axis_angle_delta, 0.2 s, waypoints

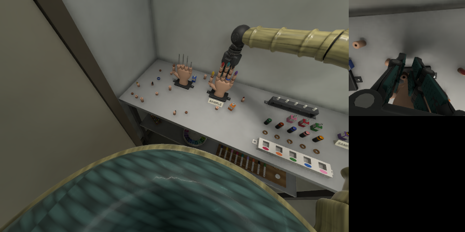R 833 10 853, -4 2 -100, -39 -92 0, 16. Camera 115 28 1366, 51 23 -83, 41 -91 0

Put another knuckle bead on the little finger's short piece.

position: 0.0 0.2 4.1; rotation: -0.03 -0.01 -1.00 9.5; gripper: 0.0
